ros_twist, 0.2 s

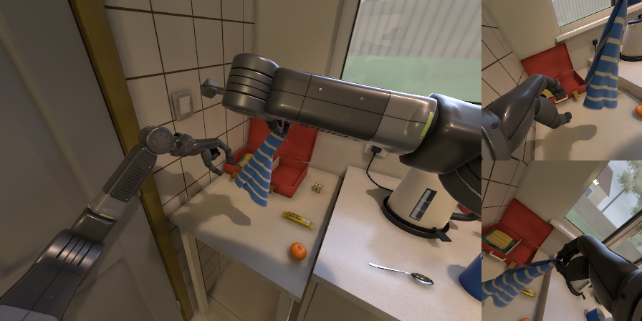R 546 37 1248, 40 -14 -90, 86 -29 43, 0, tips 17 44 122, 24 56 125, 5 52 123, -10 43 56, -22 42 51. L 592 205 1091, 15 -45 -88, -89 33 -32, 37, tips 15 -21 124, 23 -73 125, 7 -73 125, -10 -40 66, -22 -39 59. Base. Head 14 30. Camera 91 24 1438, 83 21 -52, 24 -97 0

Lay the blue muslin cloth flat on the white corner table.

right_twist: {linear: {x: 0.000, y: 0.000, z: 0.000}, angular: {x: 0.00, y: 0.00, z: 0.00}}
right_gripper: {position: 0.000}
right_thumb: {thumb_x: 0.000, thumb_y: 0.000, thumb_z: 0.000}
right_index: {index_x: 0.000, index_y: 0.000, index_z: 0.000}
right_middle: {middle_x: 0.000, middle_y: 0.000, middle_z: 0.000}
right_ring: {ring_x: 0.000, ring_y: 0.000, ring_z: 0.000}
right_little: {little_x: 0.000, little_y: 0.000, little_z: 0.000}
left_twist: {linear: {x: -0.028, y: -0.016, z: -0.034}, angular: {x: -0.38, y: 0.27, z: 0.13}}
left_gripper: {position: 0.036}
left_thumb: {thumb_x: 0.000, thumb_y: 0.000, thumb_z: 0.000}
left_index: {index_x: 0.000, index_y: 0.000, index_z: 0.000}
left_middle: {middle_x: 0.000, middle_y: 0.000, middle_z: 0.000}
left_ring: {ring_x: 0.000, ring_y: 0.000, ring_z: 0.000}
left_little: {little_x: 0.000, little_y: 0.000, little_z: 0.000}
cmd_vel: {linear: {x: 0.000, y: 0.000}, angular: {z: 0.00}}
head: {pan: 0.00, tilt: 0.00}
